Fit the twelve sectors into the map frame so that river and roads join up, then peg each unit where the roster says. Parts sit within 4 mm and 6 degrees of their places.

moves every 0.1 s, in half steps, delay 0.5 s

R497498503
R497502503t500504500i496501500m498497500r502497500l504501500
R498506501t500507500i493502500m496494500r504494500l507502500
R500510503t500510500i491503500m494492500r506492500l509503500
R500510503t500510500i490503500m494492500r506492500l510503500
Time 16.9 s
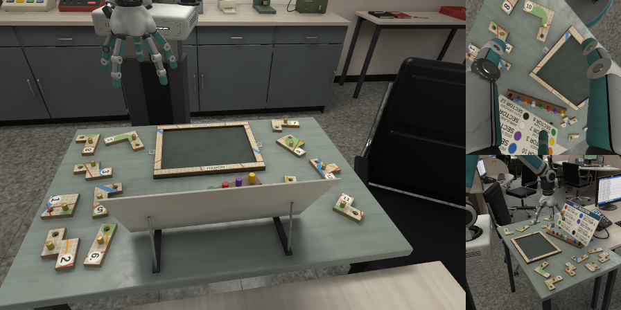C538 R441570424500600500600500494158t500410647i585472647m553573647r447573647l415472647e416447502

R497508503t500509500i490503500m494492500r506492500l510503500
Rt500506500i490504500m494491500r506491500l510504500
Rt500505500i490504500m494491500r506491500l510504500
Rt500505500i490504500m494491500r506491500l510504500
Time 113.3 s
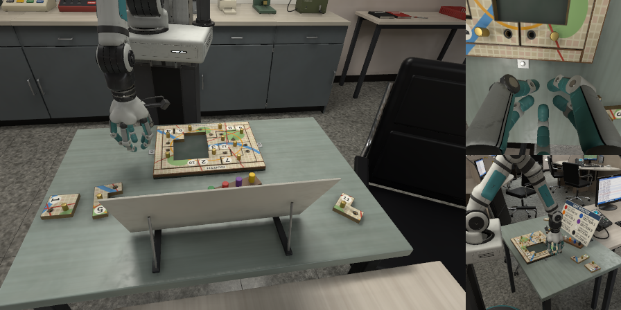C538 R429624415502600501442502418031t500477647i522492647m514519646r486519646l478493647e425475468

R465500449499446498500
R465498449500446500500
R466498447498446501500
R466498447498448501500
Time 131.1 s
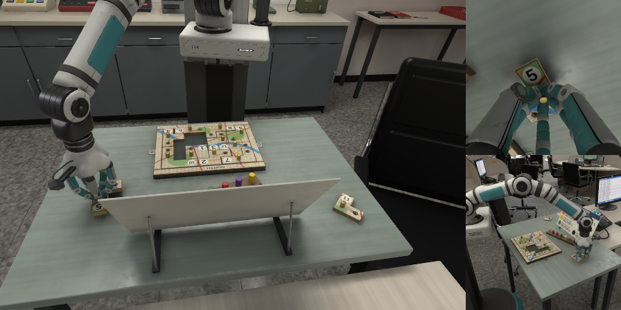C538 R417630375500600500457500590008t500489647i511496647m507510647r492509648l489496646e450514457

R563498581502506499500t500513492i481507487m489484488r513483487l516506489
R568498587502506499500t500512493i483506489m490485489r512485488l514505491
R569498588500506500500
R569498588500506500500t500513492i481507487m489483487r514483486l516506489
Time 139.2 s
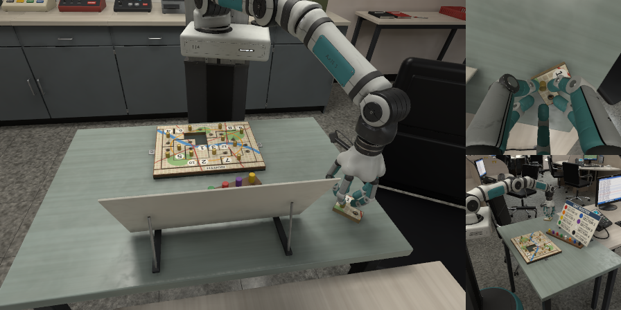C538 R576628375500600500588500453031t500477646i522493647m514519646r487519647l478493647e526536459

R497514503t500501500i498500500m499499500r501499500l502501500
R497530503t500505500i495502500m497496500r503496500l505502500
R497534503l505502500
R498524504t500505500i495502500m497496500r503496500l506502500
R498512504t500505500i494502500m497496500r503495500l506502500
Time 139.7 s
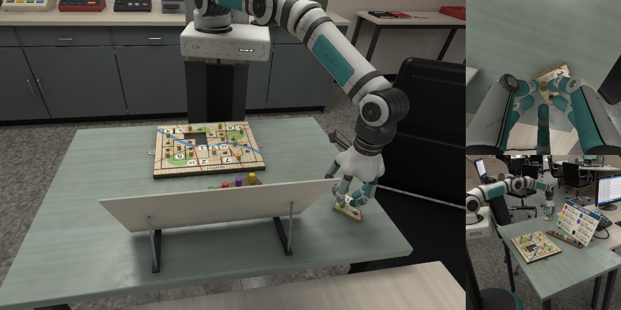C538 R576628374500600500588500453031t500477646i522493647m514519646r487519647l478493647e526535459

R498502504t500504500i494501500m497496500l506502500
Rt500505500i494502499m497496500r503495500l506502499
Rt500505500i494502499m497496500r503495500l506502499
Rt500505500i499500499m497496500r504495500l502500499
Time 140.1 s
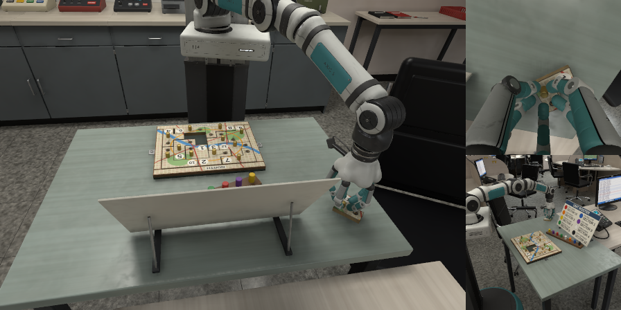C538 R576634374500600500588500453023t500481646i518494647m512516647r489516647l482495647e526540458

Rt500501500i497501499m499499499r502498499l503501499
Rt500506496i489503494m494492494r506492494l511503494
R497498503t500511492i482506488m490486488r510485487l518506488
Rt500515490i478507484m487482485r513481484l523507484
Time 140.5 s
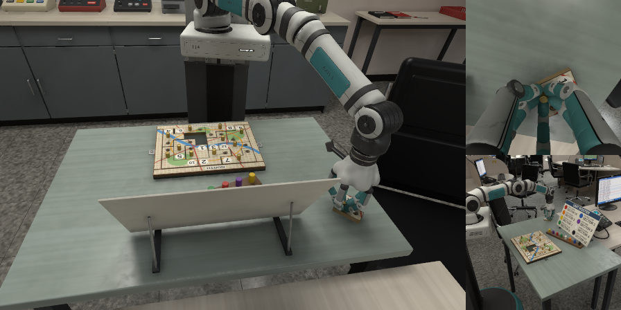C538 R576635375500600500588500453012t500486647i513496647m509512647r492511647l488496647e526541458

Rt500514491i478507485m488483486r513482485
R498492504i479507486m488484487l521507485
R500476503r512483486
R498458504
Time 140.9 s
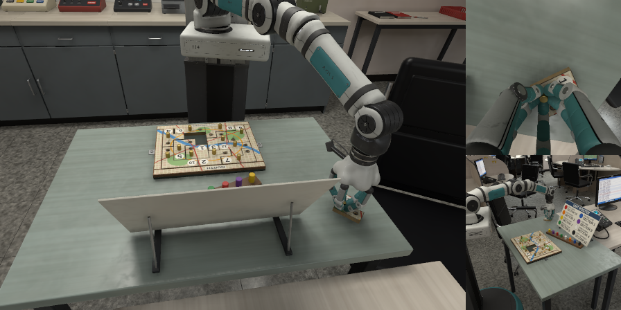C538 R576635375500600500588500453009t500488647i512496647m508510647r493510647l489497647e526541458

R491448508499504498500
R482448515500510500500
R467456526500520500500
R451470538500530500500
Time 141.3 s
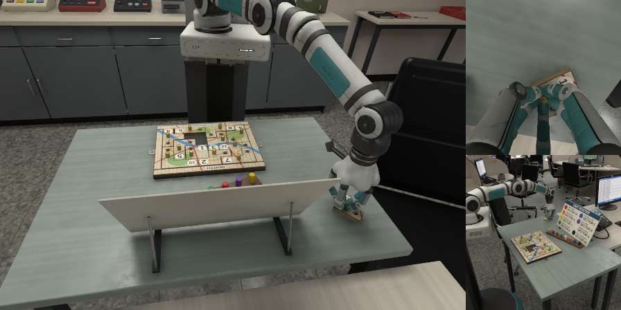C538 R576634375500600500588500453007t500489646i511496646m507510646r493509646l490497647e526539458

R435482550500542500500
R423492557500550500500
R414496565500556500500
R406498572501560502500
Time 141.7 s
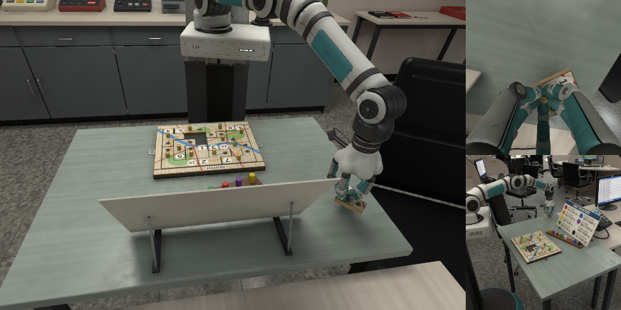C538 R574625376500600500586500448007t500489646i511496646m507510646r493509646l490497647e524524460

R403498574503562500500
R403498574502564499500
R403498574500564500500
R403498574501564502500
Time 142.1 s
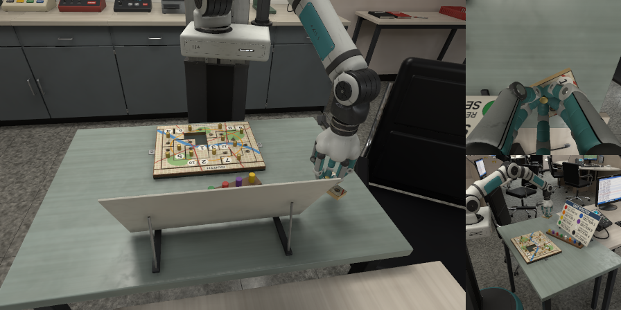C538 R559622387501600499564499424007t500489646i511497646m507510646r493509646l490497647e517503465

R403498574501564502500
R403498574501564502500
R403498574500562500500
R403498574502562499500
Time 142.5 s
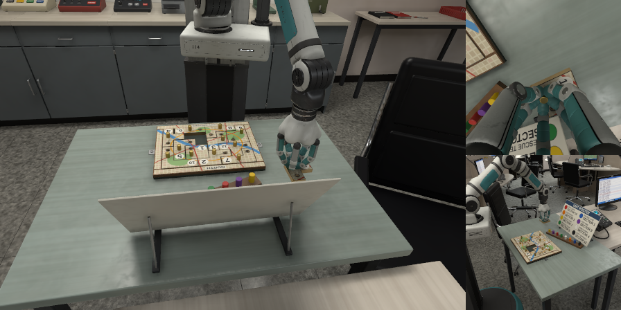C538 R539622402501600499523499403007t500489646i511497646m507510646r493509646l490497647e507488472

R403498574503564500500
R402498573501564502500
R402498573500562500500
R404498573500562500500
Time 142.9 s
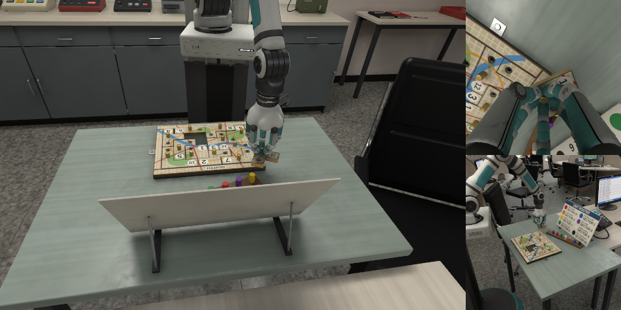C538 R518622418500600499476499403007t500489646i511497646m507510646r493509646l490497647e498478479

R413498568501558502500
R424498559501550502500
R439506546501540502500
R456514535501530502500
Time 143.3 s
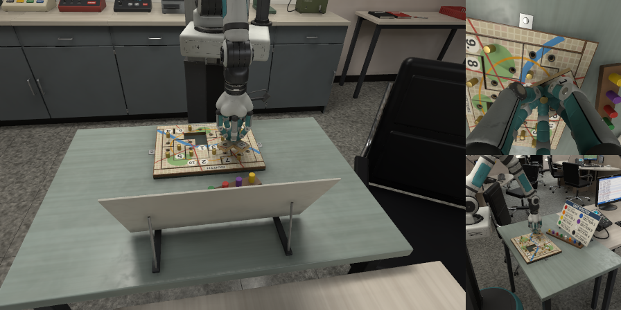C538 R497622433501600499434500425007t500489646i511497646m507510646r493509646l490497647e487471485

R471524522501518502500i479506486m489484488l521506485
R483532511498508501500
R492524506
R498508504500502500500
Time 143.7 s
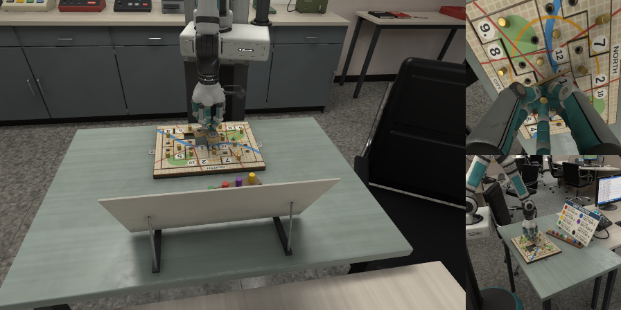C538 R480622446501600500410501457007t500489646i511497646m507510646r493509646l490497647e479468490

hold
hold
hold
hold
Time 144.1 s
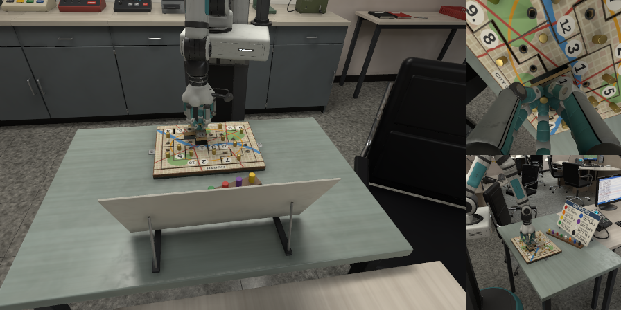C538 R475628450500600500405500468007t500489646i511496646m507510646r493509646l490497647e477470486

hold
R498500501
hold
R498498501
hold
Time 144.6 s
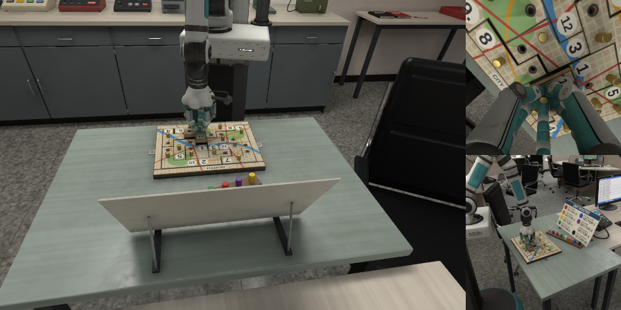C538 R475629450500600500405500469007t500489646i511496646m507510646r493509646l490497647e477471486

R498498501
R498500501
R500502503
R500508503498500501500
R500514503
R500516503
R498514501
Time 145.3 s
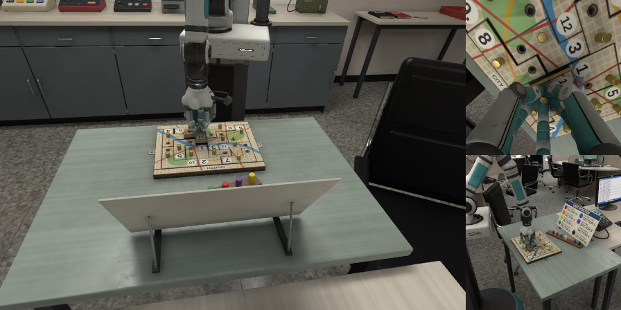C538 R475629450500600500405500469007t500489646i511496646m507510646r493509646l490497647e477471485

R498510501
hold
R500500503
hold
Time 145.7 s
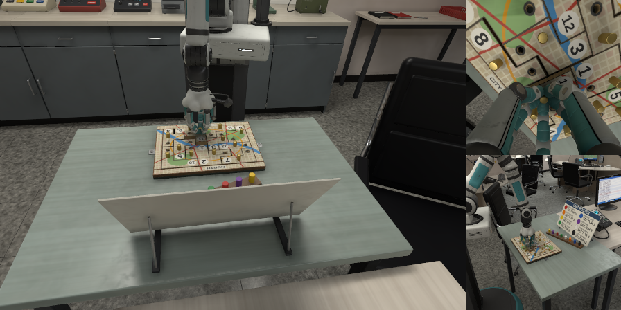C538 R475632450500600499405499469007t500489646i511496646m507510646r493509646l490497647e477473483

R498500501
hold
hold
R498500504t500508496i488503493m494491494r507490493l512504493
R498502504t500501500i499500500m499499500r501499500l501500500
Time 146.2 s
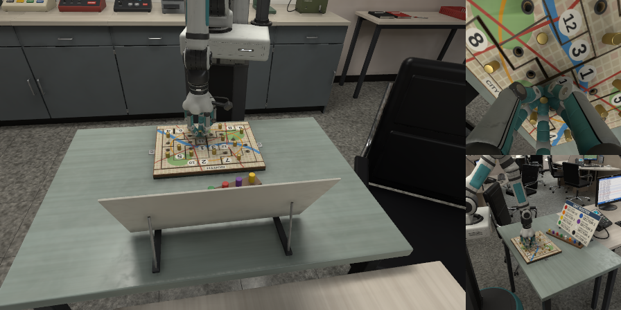C538 R475633450500600499405499469007t500489646i511496646m507510646r493509646l490497647e477474481

Rt500499500i501500500m500501500r500501500l499500500
Rr500501500
R498500501t500499499i500500499m500500499r499500499l499500499
R498498501i500500499m500500499r499501499
R498494501t500496499i504499499m503503499r497503499l496499499
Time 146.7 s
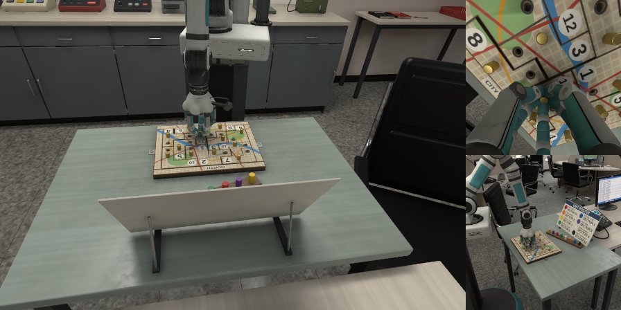C538 R475633450500600499405499469009t500488646i512496647m508510646r493510647l489497647e477474481

R498488504t500491500i509497499m506508499r494508499l490497499
R498470504t500489501i511496500m507509500r494509500l488496500
R500454503t500492501i508497501m504507501r495507501l491497501
R503456495m502503501
R510470487500498500500m500501501
R521486472500496500500
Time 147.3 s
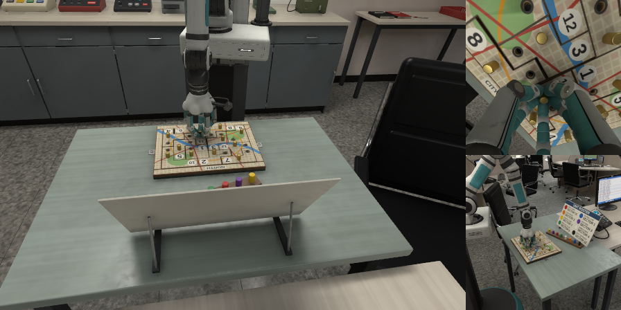C538 R475633450500600499405499469015t500485645i515495646m510512646r491512646l486496646e477473482

R532494457500496500500
R543498443502496499500
R551498431500494500500
R559500424500492500500
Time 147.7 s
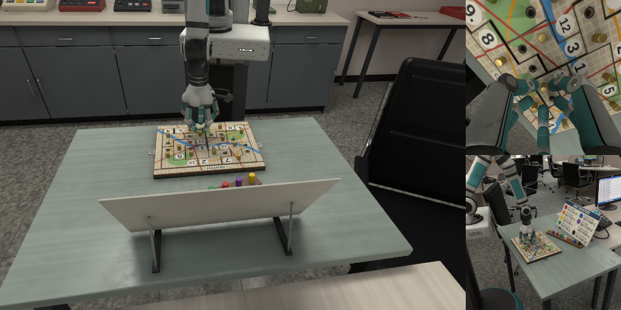C538 R475625449500600499405499469034t500475646i524492647m515520646r485520646l476493647e478468489

R564498417499492498500
R566498413499494498500
R564498415499492498500
R564498415499492498500
